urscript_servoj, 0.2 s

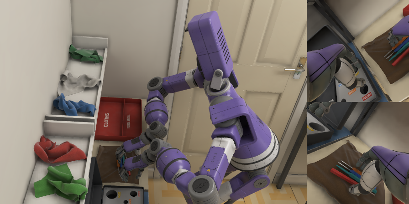R joints 87 23 -97 114 6 -82 89, 461 36 38, 18 4 -98, 97 18 18, 56, tips 15 12 124, 21 83 125, 4 82 125, -13 79 122. L joints 92 69 -84 136 33 -69 72, 435 198 113, 0 0 -100, -100 7 0, 30, tips 16 -24 125, 21 -69 125, 4 -69 125, -13 -70 122. Torso joints 376. Base. Camera 472 1266 1305, -7 -80 -59, -100 1 9
servoj([1.5227, 0.4100, -1.6894, 1.9890, 0.1073, -1.4270, 1.5565]) # right
rq_move(107) # right
set_thumb([0.015, 0.012, 0.124]) # right
set_index([0.021, 0.083, 0.125]) # right
set_middle([0.004, 0.082, 0.125]) # right
set_ring([-0.013, 0.079, 0.122]) # right
servoj([1.6020, 1.2039, -1.4652, 2.3697, 0.5725, -1.1961, 1.2637]) # left
rq_move(176) # left
set_thumb([0.016, -0.024, 0.125]) # left
set_index([0.021, -0.069, 0.125]) # left
set_middle([0.004, -0.069, 0.125]) # left
set_ring([-0.013, -0.070, 0.122]) # left
set_torso([0.376])
set_base([0.000, 0.000, 0.0000])

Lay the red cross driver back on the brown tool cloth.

servoj([1.5424, 0.4092, -1.6564, 1.9589, 0.2066, -1.4307, 1.5460]) # right
rq_move(46) # right
set_thumb([0.015, 0.000, 0.124]) # right
set_index([0.021, 0.094, 0.125]) # right
set_middle([0.004, 0.094, 0.125]) # right
set_ring([-0.013, 0.094, 0.122]) # right
servoj([1.6007, 1.2032, -1.4661, 2.3693, 0.5709, -1.1957, 1.2645]) # left
set_thumb([0.015, -0.024, 0.125]) # left
set_index([0.022, -0.069, 0.125]) # left
set_base([0.000, 0.000, 0.0001])
